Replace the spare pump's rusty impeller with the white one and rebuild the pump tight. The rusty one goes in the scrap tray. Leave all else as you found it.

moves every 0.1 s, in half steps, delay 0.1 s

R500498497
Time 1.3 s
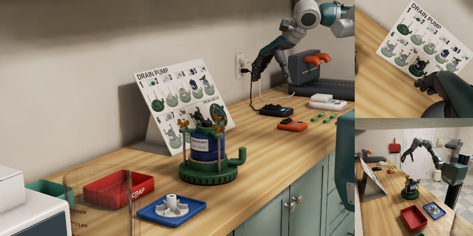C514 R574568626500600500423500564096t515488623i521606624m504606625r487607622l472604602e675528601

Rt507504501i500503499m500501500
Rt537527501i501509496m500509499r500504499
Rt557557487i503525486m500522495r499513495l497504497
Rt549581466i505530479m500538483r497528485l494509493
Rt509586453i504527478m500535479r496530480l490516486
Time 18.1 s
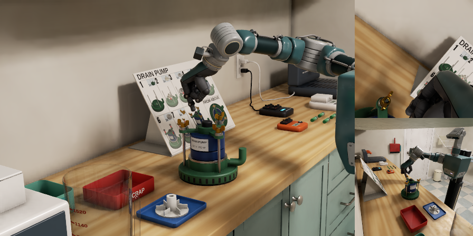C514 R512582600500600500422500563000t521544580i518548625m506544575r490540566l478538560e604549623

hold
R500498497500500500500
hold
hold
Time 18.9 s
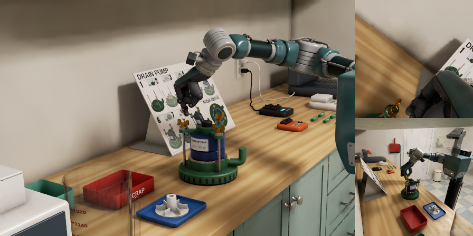C514 R509586598500600500423500563000t521544580i518548625m506544575r490540566l478538560e601551622

R482520500
R466508497
R462498483
R469498468502500501500e469492481
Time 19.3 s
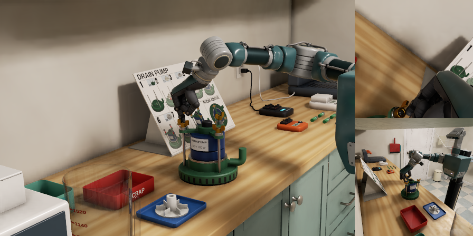C514 R505591599500600500423500563000t521544580i518548625m506544575r490540566l478538560e598554621

R488498456
R510498451
R534498463i500498499
R546498484
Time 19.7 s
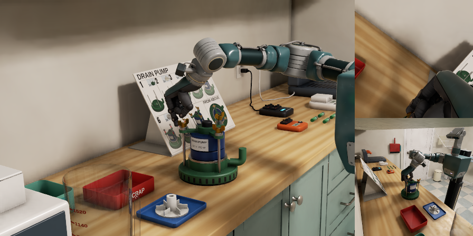C514 R502591592500600500423500563000t521544580i517551625m506544575r490540566l478538560e594552618

R545498512i500496499
R534498531
R510498543i500496499
R488500545i500497499
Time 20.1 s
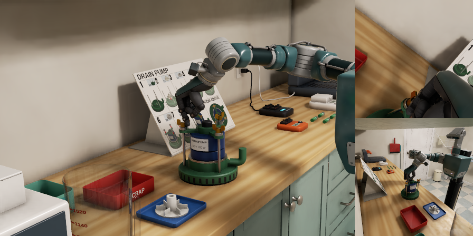C514 R510591592499600500422499563000t521544580i517547624m506544575r490540566l478538560e600553622

R466500531i499500500
R453500512i499502501e472492484
R453498484e463494479
R466498463i499504501e461496478
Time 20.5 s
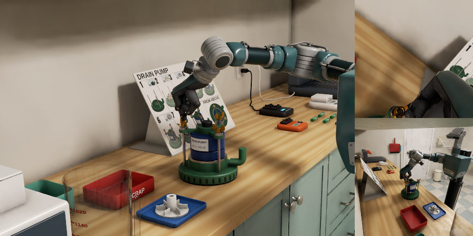C514 R506591599500600500423500563000t521544580i518543623m506544575r490540566l478538560e599553621

R490498450i499504501e478496486
R514498449
R537498466i500498500
R546498486
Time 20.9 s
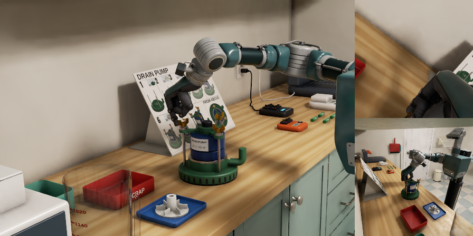C514 R503591592500600500423500563000t521544580i517551625m506544575r490540566l478538560e594552618

R544500514i500496499
R531500532i500495498
R509498545i500498499
R485498545i500499499
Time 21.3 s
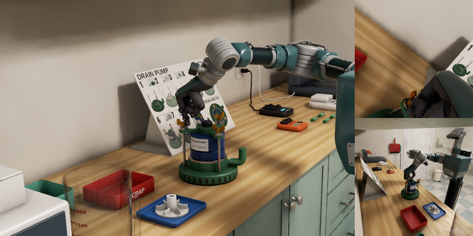C514 R510590592499600500422499563000t521544580i517547624m506544575r490540566l478538560e600553622

R464500530i499503501
R453502509
R455502482i498506503
R468500460i499505502
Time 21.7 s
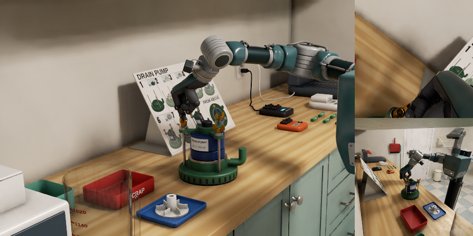C514 R505590599500600500423500563000t521544580i518544623m506544575r490540566l478538560e598553621

R493498449e476492485
R517496452e495490496
R539496467i499501500
R547498488
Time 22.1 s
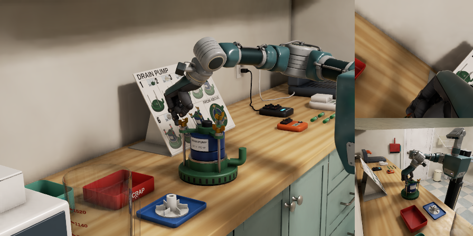C514 R503590591500600500423500563000t521544580i517549625m506544575r490540566l478538560e594552618

R542498515
R528500535
R506500545
R484500544i499502500
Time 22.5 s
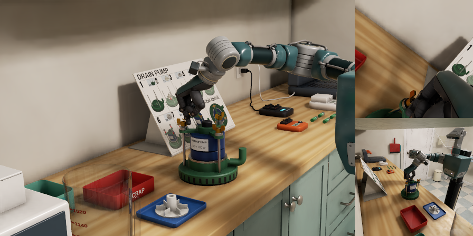C514 R510590593499600500422499563000t521544580i517546624m506544575r490540566l478538560e600553622

R462500526
R451500505i499503501
R456498478
R470498458i499504501e467492480
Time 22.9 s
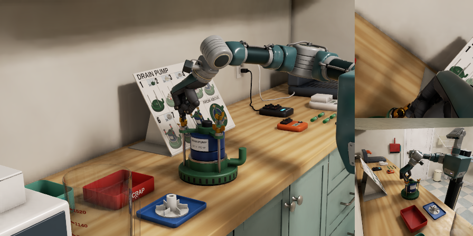C514 R505590599500600500423500563000t521544580i518545623m506544575r490540566l478538560e598553621

R496498449i499504501
R519498453i499505501
R539498470
R546498492
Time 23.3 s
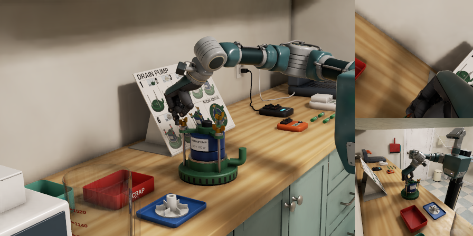C514 R503590591500600500423500563000t521544580i517549625m506544575r490540566l478538560e594552618

R543500518
R528500535i499501500
R505498544
R479498543i499505501
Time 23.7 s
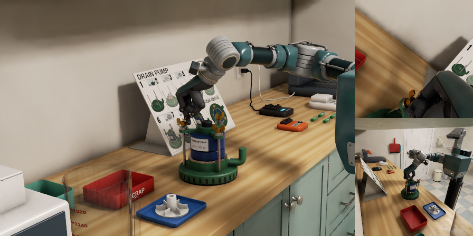C514 R511590593499600500422499563000t521544580i517547624m506544575r490540566l478538560e600553622

R459498526i499505501e482494490
R452498504
R460498476
R474500459i498506502
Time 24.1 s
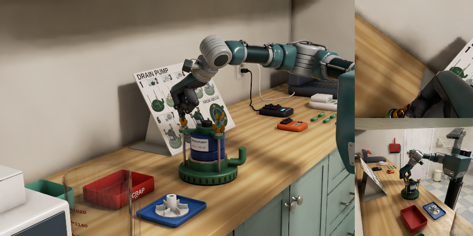C514 R505590599500600500423500563000t521544580i517546624m506544575r490540566l478538560e598552621

R489498467i499504501
Ri500501500
Ri500498499
Ri500497499
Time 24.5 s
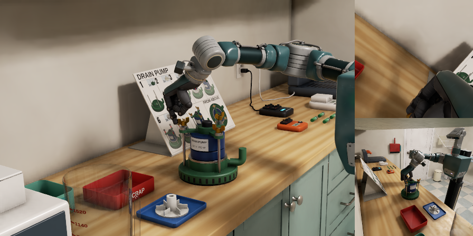C514 R501590594500600500423500563000t521544580i517550625m506544575r490540566l478538560e594552618

R500496497i501497499
R500478494
R505456494i500499500
R527450487i500499500
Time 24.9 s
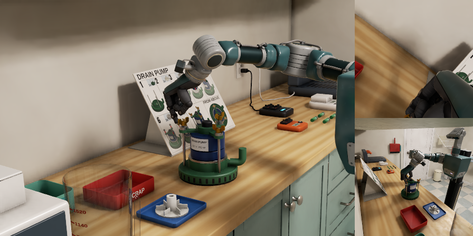C514 R501588594500600500423500563000t521544580i518547624m506544575r490540566l478538560e594552618

R554458477i500501500
R582476465e543482521
R598490460
R603504456
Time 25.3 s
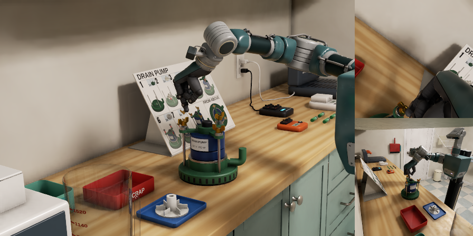C514 R511580590499600500423499563000t521544580i518546624m506544575r490540566l478538560e599547620

R596510458
R574518466
R548520478i499502501
R523514488
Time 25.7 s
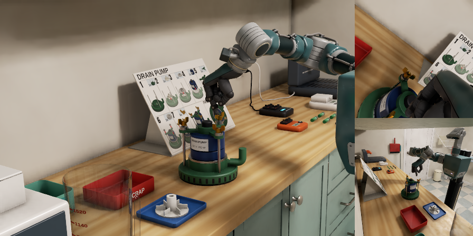C514 R530581583499600500423499563000t521544580i518545624m506544575r490540566l478538560e608548625

hold
R501500496
hold
R500502497
R498514496501500498500
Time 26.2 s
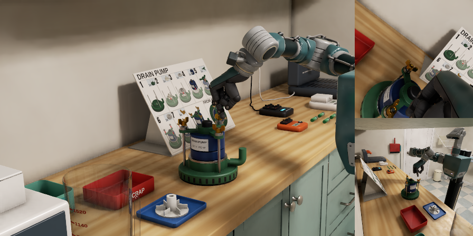C514 R533583581500600500423500563000t521544580i517547624m506544575r490540566l478538560e609549625

R500530494
R500536494
R497532497
R483520499
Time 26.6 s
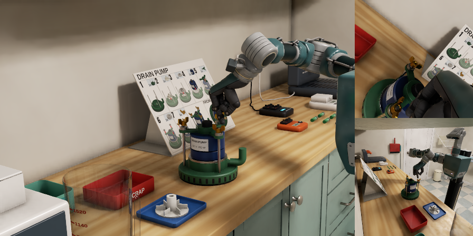C514 R533588581500600501423500563000t521544580i517547624m506544575r490540566l478538560e608551625

R466506497e481496492
R459500483
R468498467500500500500
R489498454i500502501
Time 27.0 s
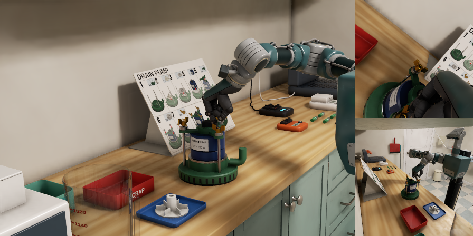C514 R527591581501600501423500563000t521544580i517547624m506544575r490540566l478538560e604551624

R512498452
R534498463
R546498484
R545498512
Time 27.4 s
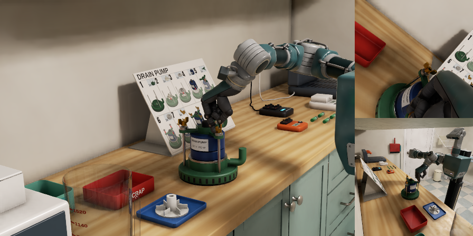C514 R528591573500600500422500563000t521544580i517553626m506544575r490540566l478538560e600551621

R534500531i500496499
R510500543i500496499
R488498545i500497499
R466498531
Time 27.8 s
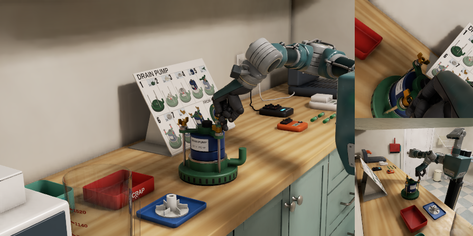C514 R535590577500600500422500563000t521544580i518546624m506544575r490540566l478538560e607552625

R453500509i499503501
R453500484i499503501e462492483
R466500463i499503501
R490498450i499502501
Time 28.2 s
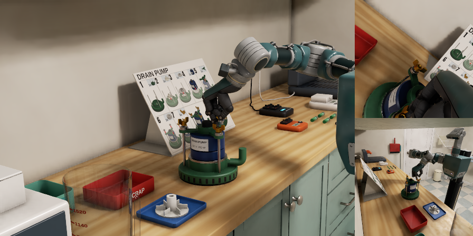C514 R527590581501600500423501563000t521544580i518545624m506544575r490540566l478538560e604552624

R514498449i499502501
R536498467
R547498488
R544500514
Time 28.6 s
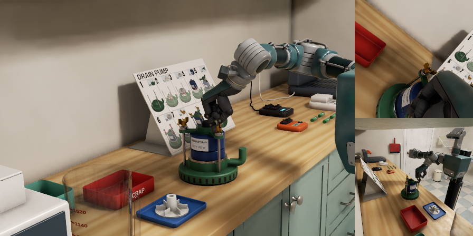C514 R528590573500600500422500563000t521544580i517551625m506544575r490540566l478538560e600551621

R531500532i500497499
R508498543
R485498542
R462498528
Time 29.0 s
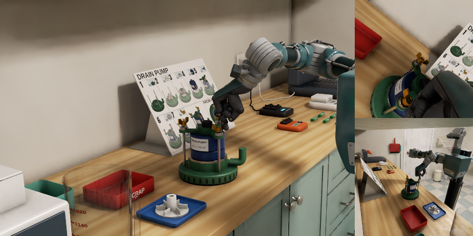C514 R535590578500600500422500563000t521544580i518545624m506544575r490540566l478538560e607552625

R451500508i499502501e477498490
R455500482e463490482
R467500461i499503501
R493498449i499504501
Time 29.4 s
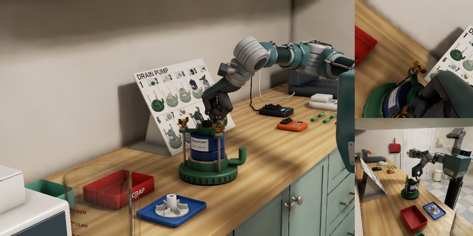C514 R527590581501600500423500563000t521544580i518546624m506544575r490540566l478538560e604552624

R517496452
R537498469
R547500491i500499500
R542500515i500497499
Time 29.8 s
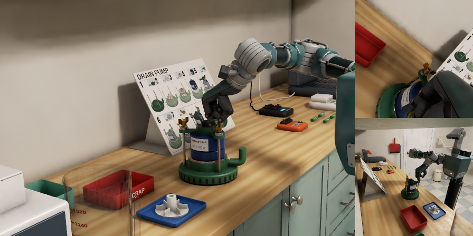C514 R528590573500600500422500563000t521544580i516554626m506544575r490540566l478538560e600551621

R531500534i500496499
R508498546i501494498
R485498545i500497499
R462500528i500501500
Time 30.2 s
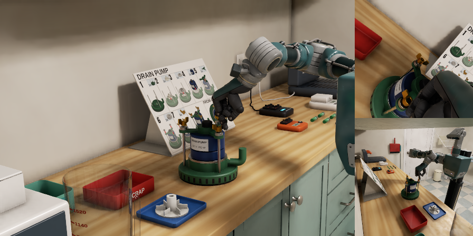C514 R534590578500600500422500563000t521544580i518546624m506544575r490540566l478538560e608552625

R451502505i499504502
R454500479i499506503
R468500460i499506502e459490481
R495498451
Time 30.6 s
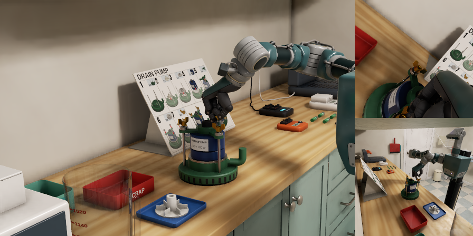C514 R527590581501600500423501563000t521544580i517547624m506544575r490540566l478538560e604553623

R519498453
R540498468i499502501
R547498491
R543498518
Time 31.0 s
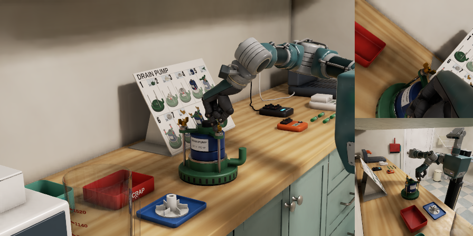C514 R529590572500600500422500563000t521544580i517549625m506544575r490540566l478538560e600551621

R528500535i500499500
R503500545i500499500
R479500543
R459500526
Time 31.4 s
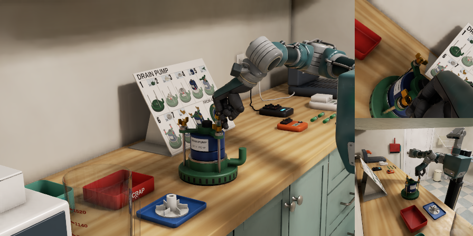C514 R535589578500600500422500563000t521544580i517546624m506544575r490540566l478538560e608552625

R451500502
R460500476e463490482
R476500461i499504501
R490498468i500502501
